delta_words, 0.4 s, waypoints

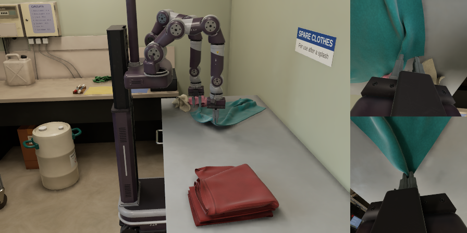R 204 660 1537, -1 100 0, 99 1 -11, 4. L 124 685 1824, 6 100 0, -99 6 12, 28. Base. Camera 1534, -1 38 92, 100 2 0

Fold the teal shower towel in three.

R right 0 tipaway 0 close 4 L left 5 down 1 near 2 ccw 1 open 12 B500500500
